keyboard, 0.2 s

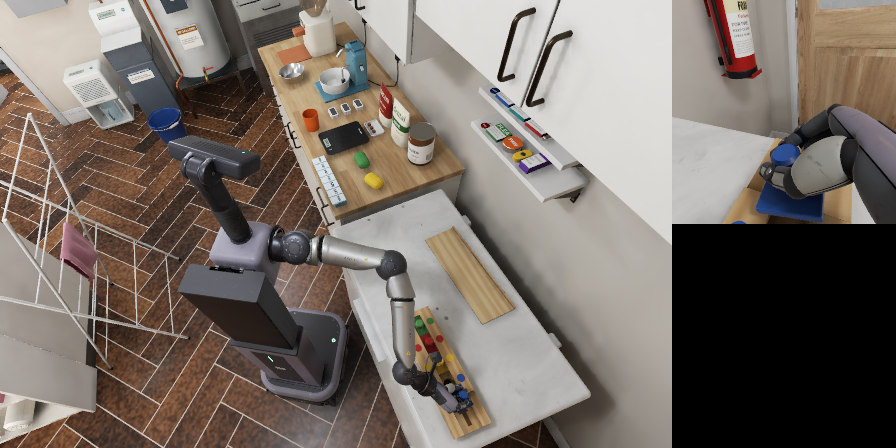R 235 1170 188, 76 61 24, 32 -2 -95, 1, tips 14 29 103, 14 47 104, 5 38 52, -9 35 47. Base. Camera 1267, -10 82 57, 99 12 0

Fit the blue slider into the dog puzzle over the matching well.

> d4 f5 s13 k1 e2 x1
